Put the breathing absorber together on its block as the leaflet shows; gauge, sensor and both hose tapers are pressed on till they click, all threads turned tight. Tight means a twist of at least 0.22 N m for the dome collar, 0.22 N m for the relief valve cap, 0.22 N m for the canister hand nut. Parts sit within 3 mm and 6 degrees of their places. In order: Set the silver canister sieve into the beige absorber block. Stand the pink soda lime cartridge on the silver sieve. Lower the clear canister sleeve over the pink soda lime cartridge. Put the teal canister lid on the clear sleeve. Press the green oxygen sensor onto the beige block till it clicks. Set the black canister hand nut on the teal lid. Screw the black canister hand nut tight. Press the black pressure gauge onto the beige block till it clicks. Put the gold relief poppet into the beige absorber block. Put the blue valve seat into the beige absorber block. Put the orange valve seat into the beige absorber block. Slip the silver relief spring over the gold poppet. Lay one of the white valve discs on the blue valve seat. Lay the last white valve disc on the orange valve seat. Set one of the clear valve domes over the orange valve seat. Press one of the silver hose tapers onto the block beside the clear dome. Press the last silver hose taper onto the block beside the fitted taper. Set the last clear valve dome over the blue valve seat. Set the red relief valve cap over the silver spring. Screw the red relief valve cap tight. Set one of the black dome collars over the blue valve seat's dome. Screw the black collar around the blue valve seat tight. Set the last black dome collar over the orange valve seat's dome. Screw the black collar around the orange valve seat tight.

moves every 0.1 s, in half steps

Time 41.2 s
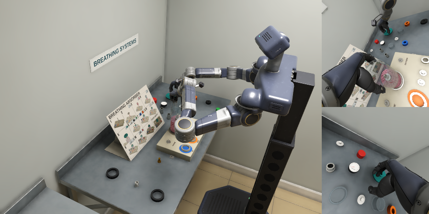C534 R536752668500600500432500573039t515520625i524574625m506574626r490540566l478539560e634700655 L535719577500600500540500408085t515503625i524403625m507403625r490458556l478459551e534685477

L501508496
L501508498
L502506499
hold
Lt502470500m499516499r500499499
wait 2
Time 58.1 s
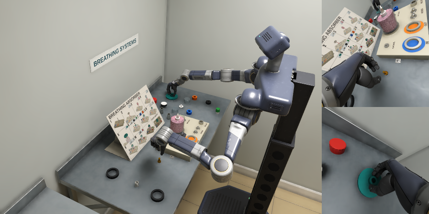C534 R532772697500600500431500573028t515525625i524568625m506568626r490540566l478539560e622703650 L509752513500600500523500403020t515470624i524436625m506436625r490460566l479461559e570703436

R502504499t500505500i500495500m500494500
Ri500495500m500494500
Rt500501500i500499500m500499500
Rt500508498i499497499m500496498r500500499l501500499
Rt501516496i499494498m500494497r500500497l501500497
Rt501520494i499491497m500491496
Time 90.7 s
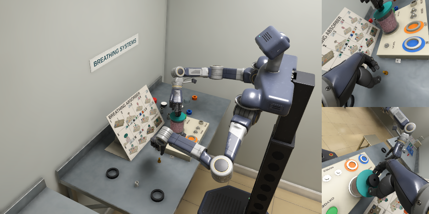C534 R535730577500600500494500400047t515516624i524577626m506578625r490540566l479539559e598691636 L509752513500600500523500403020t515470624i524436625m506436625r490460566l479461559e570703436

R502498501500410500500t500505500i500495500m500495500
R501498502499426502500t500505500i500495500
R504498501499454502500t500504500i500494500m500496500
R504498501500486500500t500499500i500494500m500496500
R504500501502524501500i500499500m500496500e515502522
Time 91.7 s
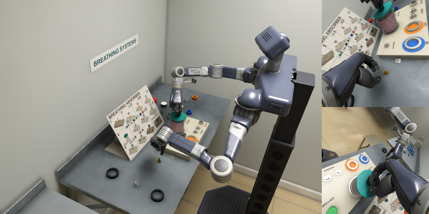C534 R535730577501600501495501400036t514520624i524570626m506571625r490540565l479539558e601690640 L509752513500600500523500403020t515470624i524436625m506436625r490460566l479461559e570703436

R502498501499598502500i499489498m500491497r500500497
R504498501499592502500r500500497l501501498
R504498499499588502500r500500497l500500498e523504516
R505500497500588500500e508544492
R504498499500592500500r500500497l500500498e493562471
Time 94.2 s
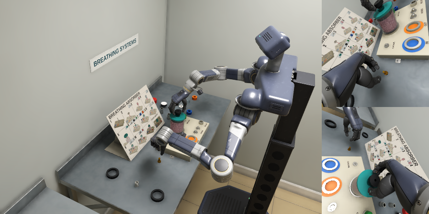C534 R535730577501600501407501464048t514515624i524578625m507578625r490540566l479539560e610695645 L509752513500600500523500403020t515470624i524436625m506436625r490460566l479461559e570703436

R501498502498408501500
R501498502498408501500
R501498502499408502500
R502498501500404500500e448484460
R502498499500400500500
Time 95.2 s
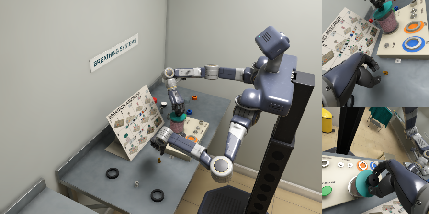C534 R534729577500600500552499415040t515519625i524573625m507574625r490540566l479539560e588685624 L509752513500600500523500403020t515470624i524436625m506436625r490460566l479461559e570703436

R504500501502506501500t500499500i500495500m500496500
R503500503502540501500i500499500m500496501
R503500503500568500500i500501500m500496501
R503500503499588502500t500501500i500499500m499500500e558530571
R503500503499598502500t500508499i499495499m500497498r500500499l500500499
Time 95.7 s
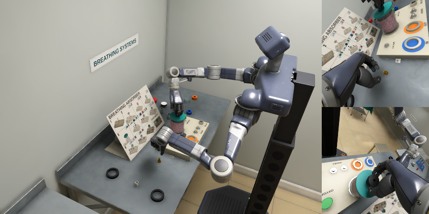C534 R535730577500600501513501401039t515517625i524572626m507571626r490540566l479539560e596690634 L509752513500600500523500403020t515470624i524436625m506436625r490460566l479461559e570703436

R504500501500600500500t501514497i499492498m500494497r500500497l500500497
R502500501500600500500t501518496i499490498m500491497l501500497e557508550
R502498501499596502500r500500497
R504498499499592502500t502515497r500500497l501501497e531508523
R504498499498592499500t502516497i498491498e515550491
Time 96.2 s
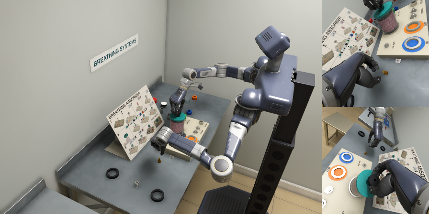C534 R535730577500600501430501429035t514520624i525569625m506571625r490540562l479539556e610693646 L509752513500600500523500403020t515470624i524436625m506436625r490460566l479461559e570703436

R504498499498596499500t503517497r500500497e499564471
R504500499500600500500t504517497m499491497r500501497l500500498
R504498499500600500500l500500498
R504498499501602498500
R504500499501600498500t502511498i499493498m500494498e436484444
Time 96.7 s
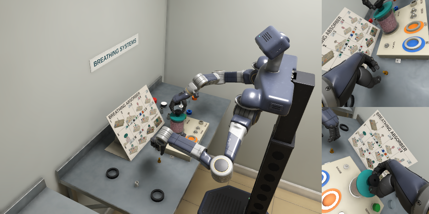C534 R534730578500600499401500512034t514521624i524570625m506571625r490541558l479540553e604702637 L509752513500600500523500403020t515470624i524436625m506436625r490460566l479461559e570703436

R502500499502588499500t500503500i500498500m500498500
R504498499502570499500t500499500i500501500m500501500r500500501l500500501
R504498499502540499500t500498500i500502500m500502500
Rt501497500i500503500m500503500
Rt501496500i500505500m500504500
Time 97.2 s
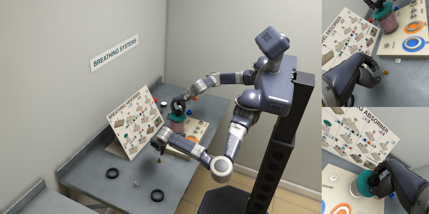C534 R534729577500600500419500559040t514518624i524572626m506574626r490541559l478540554e594700627 L509752513500600500523500403020t515470624i524436625m506436625r490460566l479461559e570703436

Rt501497500i500506500m501505500r500500502l501499502
Rt501499500m501503500r500499504l501498503
Rr500499504
R504500501500482500500r500500504l500500502e510494517
R504500501500454500500r500501503l500500502
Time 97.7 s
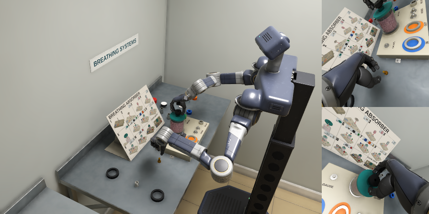C534 R534730577500600500416500555047t515516624i524578626m507578626r490540563l479538557e595699628 L509752513500600500523500403020t515470624i524436625m506436625r490460566l479461559e570703436

R504498501498428499500r500500502
R506498502498410499500r500500502l500500502e556500564
R504498501499402502500
R502498501499400502500
R502498501498400499500
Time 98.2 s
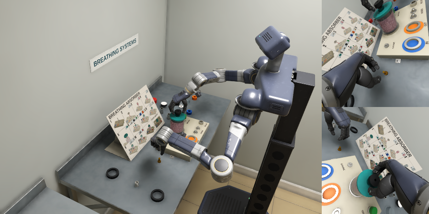C534 R535730577501600501403501477047t515516624i524578626m507578626r491540566l479539559e608699642 L509752513500600500523500403020t515470624i524436625m506436625r490460566l479461559e570703436

R501498502498402499500
R501498502498404501500
R502498501498404501500
R502498501499404502500
R502498501499402502500e447476464
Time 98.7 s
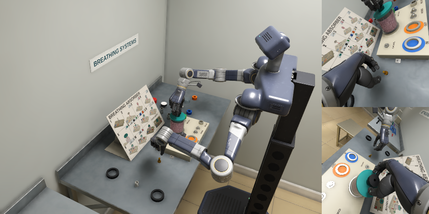C534 R535730577500600501458501409047t515516624i524578626m507578626r491540566l479539559e606698641 L509752513500600500523500403020t515470624i524436625m506436625r490460566l479461559e570703436

R502498501500400500500
R502498501500398500500
R502498499500404500500t500505500i500494500m500494500
R502498501499416502500
R504498501499440502500t500505500i500494500m500494500e461466451
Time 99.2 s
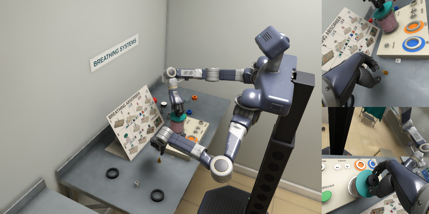C534 R534730577500600500544500410040t515518624i524574626m507574626r491540566l479539559e590690625 L509752513500600500523500403020t515470624i524436625m506436625r490460566l479461559e570703436

R506498502500472500500t500499500i500494500m500494500
R503498503500506500500i500494500m500494500
R503500503500540500500t500501500i500499500m500499500
R503502505502568501500t501510499i499498499m500498498r500500499l500501499
R503502505502588501500t502516497i499495498m499495497r500500497l501501498e557536566
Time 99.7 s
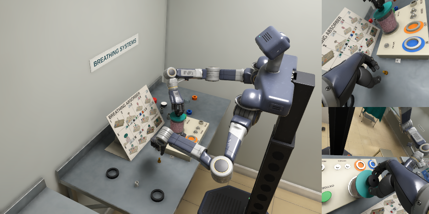C534 R535730577500600500531500405037t514518625i524571626m507571626r491540566l479539559e592691629 L509752513500600500523500403020t515470624i524436625m506436625r490460566l479461559e570703436

R503500503500598500500t502519496i499492498m499491497l501500497
R504498501498602501500i499491498r500500497l501500497
R502498499499602502500i498490498m500489497r499500497e560520549
R504498499499598502500l500500498
R504498499498596501500m500490497r500500497l500500498e533522515
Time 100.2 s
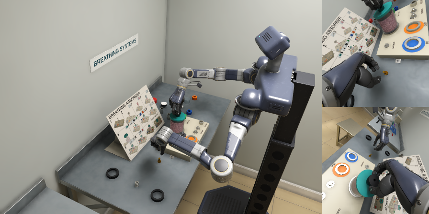C534 R534730578500600501442501418035t514521624i524570625m506570625r490540562l479539555e608698643 L509752513500600500523500403020t515470624i524436625m506436625r490460566l479461559e570703436

R504500499498596499500e515528498
R504498499500596500500t504517497i499491498r500501497l500501498
R504498499500598500500
R505500497500600500500
R505500497500602500500t504517496r500501498l500501498e445494451
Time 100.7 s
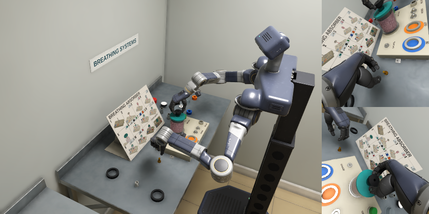C534 R534730578500600500400500495034t514521624i524570625m506570626r490541558l479540553e607702640 L509752513500600500523500403020t515470624i524436625m506436625r490460566l479461559e570703436

R503500497500598500500t503511498i499494499m500493498r500501499l500501499e438482445
R503498497502586499500t501503500i500499500m500498500r500500501l500500501
R503498497502568499500t500499500i500501500m500501500r500499501l500499501
R505500497502538501500t500498500i500502500m500502500e475494469
R504500499t501497500i500504500m500503500
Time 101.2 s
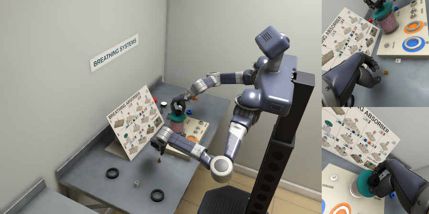C534 R534730577499600500419499559038t513519624i524572626m506573626r490541558l478540553e595699627 L509752513500600500523500403020t515470624i524436625m506436625r490460566l479461559e570703436

Rt501495500i500506500m500505499r500500501l501500501
Rt501497500m500505499r500500502l500500503
Rm500503499r500500506
hold
R502500501500478500500r500500504l500500502
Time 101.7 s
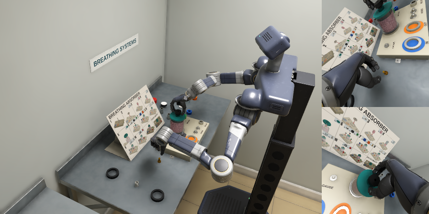C534 R535730577499600500420499560047t514516624i524578626m506578625r490540562l478540555e594699627 L509752513500600500523500403020t515470624i524436625m506436625r490460566l479461559e570703436

R503498503501450498500r500500502
R505498503499426498500r500500502
R506498502498410499500l501500502e556502562
R504498501498402501500
R502498501499398502500
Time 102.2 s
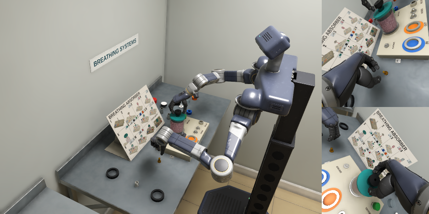C534 R535730577501600500400501494048t514515624i524578626m506578625r490540566l479540558e606699640 L509752513500600500523500403020t515470624i524436625m506436625r490460566l479461559e570703436

R502498501499402502500l500499501e533496531
R502498501498406501500e517482523
R501498502498408499500
R501498502498406499500
R502498501498404499500
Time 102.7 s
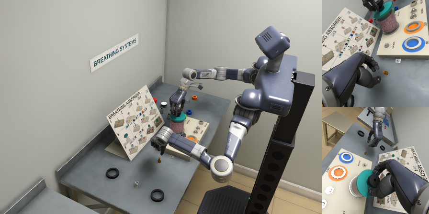C534 R535730577501600501442501419048t514515624i524578626m506578625r490540566l478539559e608697644 L509752513500600500523500403020t515470624i524436625m506436625r490460566l479461559e570703436

R502498501499400502500
R502498501499398502500e438470451
R502498501499398502500
R502498501500406500500t501505500i500494500m500496500e433452433
R502498499500418500500
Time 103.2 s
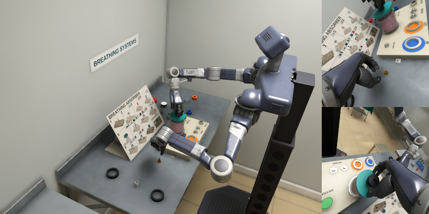C534 R535730577500600500522500403047t514515624i524578626m506578625r490540566l478539559e593689630 L509752513500600500523500403020t515470624i524436625m506436625r490460566l479461559e570703436

R502498501499440502500t500505500i500494500m500496500
R504500501499470502500t500499500i500494500m500496500
R503500503502504501500t500499500i500499500m500496500
R503500503502540501500m500496501
R503500503500570500500m500496500e544524561
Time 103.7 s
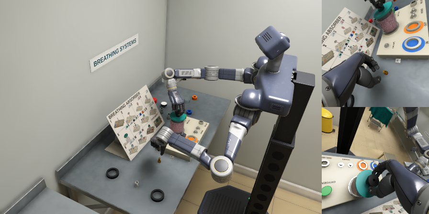C534 R534730577500600500544500410039t515517624i524572626m506571625r490540566l478539559e590688626 L509752513500600500523500403020t515470624i524436625m506436625r490460566l479461559e570703436

R503500503500588500500m500498500
R503500503500598500500t500507499i499495499m500498499r500500499
R504498501499602502500t501514498i499492498m500495498r500500497l501501498e567524561
R504498501499600502500t501518497i499490498m500491497
R502498501498596501500r500500497l501501497
